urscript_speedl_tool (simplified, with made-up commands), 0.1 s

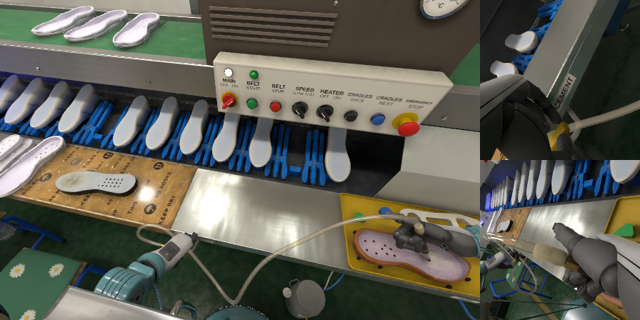R 341 456 125, -87 10 -48, -37 52 77, 0, tips 65 96 79, 22 46 66, 5 45 59. L -160 615 175, -8 97 23, -57 14 -81, 9, tips 17 -30 105, 18 -64 108, 6 -44 74. Base. Head 12 50. Camera 587, 0 76 64, 100 0 0

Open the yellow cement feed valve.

right: speedl(in_tool([0.039, 0.051, 0.058, 0.00, 0.00, 0.00]), a=5)
right: rq_move(255)
right: set_thumb([0.000, 0.000, 0.000])
right: set_index([0.000, 0.000, 0.000])
right: set_middle([-0.009, -0.008, -0.006])
left: speedl(in_tool([0.000, 0.000, 0.000, 0.00, 0.00, 0.00]), a=5)
left: rq_move(255)
left: set_thumb([0.000, 0.000, 0.000])
left: set_index([0.000, 0.000, 0.000])
left: set_middle([0.000, 0.000, 0.000])
set_base([0.000, 0.000, 0.00])
set_head([0.00, 0.00])
